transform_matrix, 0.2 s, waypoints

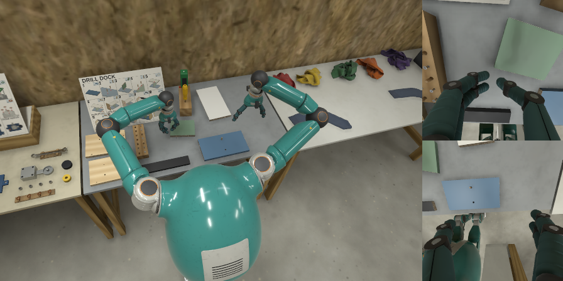R 384 -297 253, 0 1 -100, 0 -100 -1, 126, tips 0 -75 146, 12 74 147, -12 74 147. L 526 76 81, 0 0 -100, 1 -100 0, 12, tips 0 15 145, 12 -14 147, -12 -13 147. Base. Camera -375 184 1235, 55 -22 -81, -28 -96 7
right matrix: 1.000 0.005 -0.003 0.384 0.005 -1.000 0.009 -0.297 -0.003 -0.009 -1.000 0.253; gripper: 0.126; thumb: 0.000 -0.075 0.146; index: 0.012 0.074 0.147; middle: -0.012 0.074 0.147
left matrix: 1.000 0.008 0.000 0.526 0.008 -1.000 -0.001 0.076 0.000 0.001 -1.000 0.081; gripper: 0.012; thumb: 0.000 0.015 0.145; index: 0.012 -0.014 0.147; middle: -0.012 -0.013 0.147
base: 0.000 0.000 0.000

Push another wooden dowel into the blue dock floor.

right matrix: 1.000 0.005 -0.004 0.384 0.005 -1.000 0.008 -0.297 -0.004 -0.008 -1.000 0.253
left matrix: 1.000 0.008 -0.002 0.544 0.008 -1.000 0.003 0.132 -0.002 -0.003 -1.000 0.084; thumb: 0.000 0.016 0.146; middle: -0.012 -0.014 0.147
